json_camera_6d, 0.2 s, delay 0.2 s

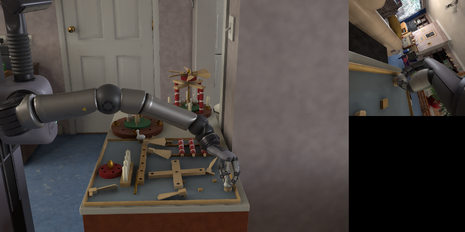R 165 196 1073, 6 100 -5, 71 -8 -70, 12, tips 13 25 104, 19 51 105, 6 50 105, -8 35 48. Base. Camera 598, -1 -94 -35
{"arm": {"position": [0.165, 0.196, 1.073], "rotation": [0.700, -0.012, 0.714, 0.712, -0.078, -0.698], "gripper": 0.012, "thumb": [0.013, 0.025, 0.104], "index": [0.019, 0.051, 0.105], "middle": [0.006, 0.050, 0.105], "ring": [-0.008, 0.035, 0.048]}, "base": [0.000, 0.000, 0.000]}

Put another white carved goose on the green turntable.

{"arm": {"position": [0.159, 0.175, 1.076], "rotation": [0.663, -0.024, 0.748, 0.744, -0.089, -0.662], "gripper": 0.000, "thumb": [0.014, 0.042, 0.098], "index": [0.018, 0.043, 0.102], "middle": [0.005, 0.040, 0.100], "ring": [-0.008, 0.035, 0.048]}, "base": [0.000, 0.000, 0.000]}
